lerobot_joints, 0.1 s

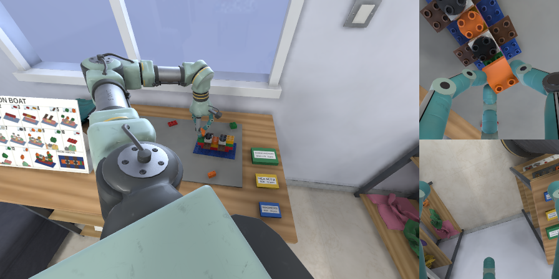R joints 113 35 -79 105 -116 136 114, 425 -154 383, 0 0 -100, 0 100 0, 142, tips 0 -82 147, 71 41 147, -71 41 147. L joints 71 94 -82 105 -119 97 -153, 314 558 115, -3 -2 -100, -69 -72 3, 24, tips 0 37 150, 9 -6 146, -11 -5 146. Torso joints 335. Base. Head 59 46. Camera 65 71 611, 35 60 -72, 86 -51 0
{"right_j1.pos": 112.7, "right_j2.pos": 35.0, "right_j3.pos": -79.4, "right_j4.pos": 104.8, "right_j5.pos": -116.3, "right_j6.pos": 136.3, "right_j7.pos": 114.1, "right_grip.pos": 100, "right_thumb_x.pos": 0.0, "right_thumb_y.pos": -81.8, "right_thumb_z.pos": 146.7, "right_index_x.pos": 70.7, "right_index_y.pos": 40.8, "right_index_z.pos": 146.7, "right_middle_x.pos": -70.7, "right_middle_y.pos": 40.8, "right_middle_z.pos": 146.7, "left_j1.pos": 71.4, "left_j2.pos": 94.4, "left_j3.pos": -81.7, "left_j4.pos": 104.8, "left_j5.pos": -119.2, "left_j6.pos": 96.9, "left_j7.pos": -152.7, "left_grip.pos": 17, "left_thumb_x.pos": 0.0, "left_thumb_y.pos": 36.6, "left_thumb_z.pos": 149.7, "left_index_x.pos": 9.4, "left_index_y.pos": -5.8, "left_index_z.pos": 146.4, "left_middle_x.pos": -11.2, "left_middle_y.pos": -5.2, "left_middle_z.pos": 146.2, "t1.pos": 335.3, "forward.pos": 0.0, "left.pos": 0.0, "turn_left.pos": 0.0, "pan.pos": 59.3, "tilt.pos": 46.0}

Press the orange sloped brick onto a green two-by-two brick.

{"right_j1.pos": 112.7, "right_j2.pos": 35.0, "right_j3.pos": -79.4, "right_j4.pos": 104.9, "right_j5.pos": -116.3, "right_j6.pos": 136.3, "right_j7.pos": 114.1, "right_grip.pos": 100, "right_thumb_x.pos": 0.0, "right_thumb_y.pos": -81.8, "right_thumb_z.pos": 146.7, "right_index_x.pos": 70.7, "right_index_y.pos": 40.8, "right_index_z.pos": 146.8, "right_middle_x.pos": -70.7, "right_middle_y.pos": 40.8, "right_middle_z.pos": 146.8, "left_j1.pos": 70.2, "left_j2.pos": 92.3, "left_j3.pos": -82.3, "left_j4.pos": 101.7, "left_j5.pos": -118.8, "left_j6.pos": 97.7, "left_j7.pos": -154.8, "left_grip.pos": 6, "left_thumb_x.pos": 0.0, "left_thumb_y.pos": 19.1, "left_thumb_z.pos": 145.7, "left_index_x.pos": 4.5, "left_index_y.pos": 7.1, "left_index_z.pos": 140.8, "left_middle_x.pos": -5.6, "left_middle_y.pos": 7.1, "left_middle_z.pos": 140.4, "t1.pos": 335.3, "forward.pos": 0.0, "left.pos": 0.0, "turn_left.pos": 0.0, "pan.pos": 59.3, "tilt.pos": 46.0}
